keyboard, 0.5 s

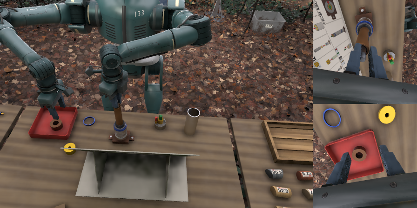R -362 705 613, 1 100 -1, -12 0 -99, 55. L -125 638 603, 1 100 0, 45 -1 89, 15. Base. Camera 1633, 3 73 69, 100 -4 0

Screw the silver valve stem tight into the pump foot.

L> e6 x15
